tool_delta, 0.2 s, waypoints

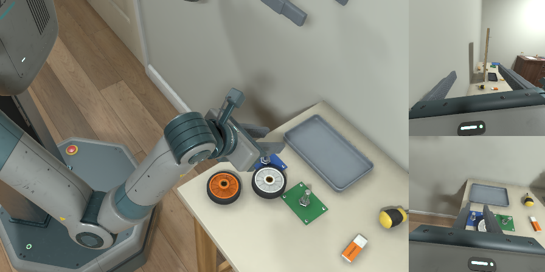R 131 723 517, 63 64 44, 57 0 -82, 39. L 213 490 656, 65 9 -75, -73 -18 -66, 128. Camera 1619, -1 81 59, 100 1 0

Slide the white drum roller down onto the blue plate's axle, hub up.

R483542492500500500519 L500500500500500500500
